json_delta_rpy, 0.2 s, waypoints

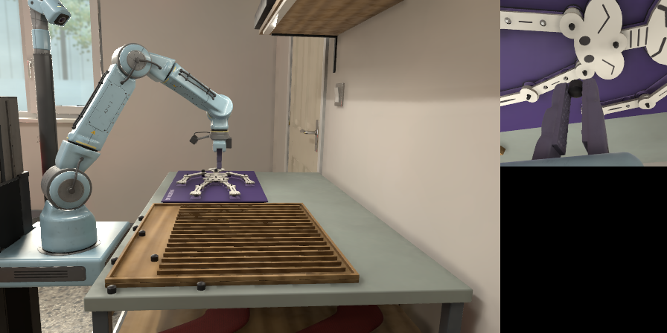R 490 243 941, 0 0 -100, -1 100 0, 13. Base. Camera 495 -1087 1173, 8 98 -18, 100 -7 2

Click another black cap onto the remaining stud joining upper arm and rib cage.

{"arm": {"position": {"x": 16.6, "y": 60.8, "z": 0.0}, "rotation": {"roll": 0.2, "pitch": -0.1, "yaw": 0.0}, "grip": 0.00}}
